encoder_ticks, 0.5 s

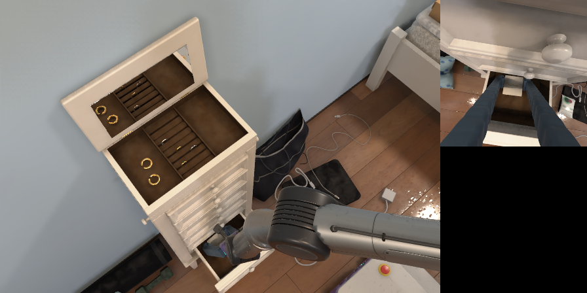R joints -34 109 61 58 -13 -28, 708 368 335, 34 1 -94, 4 -100 1, 76. Torso joints 343. Camera 385 515 1912, 37 -23 -90, -62 -79 -5
1659,3283,2741,2713,1905,1731,76,343

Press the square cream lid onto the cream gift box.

1659,3284,2741,2716,1905,1728,92,343
